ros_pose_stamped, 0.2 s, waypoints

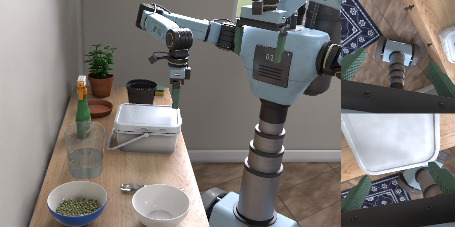R 391 -205 176, 0 0 -100, -77 -63 0, 102. L 421 86 406, 0 0 -100, 0 -100 0, 110. Camera 1393 537 678, -73 -55 -41, -62 78 6
right_pose: {position: {x: 0.3908, y: -0.2051, z: 0.1760}, orientation: {x: 0.904, y: -0.428, z: -0.001, w: 0.001}}
right_gripper: {position: 0.1021}
left_pose: {position: {x: 0.4215, y: 0.0858, z: 0.4061}, orientation: {x: 1.000, y: 0.001, z: 0.000, w: 0.000}}
left_gripper: {position: 0.1100}

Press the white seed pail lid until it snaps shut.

right_pose: {position: {x: 0.3843, y: -0.1955, z: 0.2040}, orientation: {x: 0.904, y: -0.428, z: -0.002, w: 0.002}}
left_pose: {position: {x: 0.4217, y: 0.0856, z: 0.4057}, orientation: {x: 1.000, y: 0.001, z: 0.000, w: 0.000}}
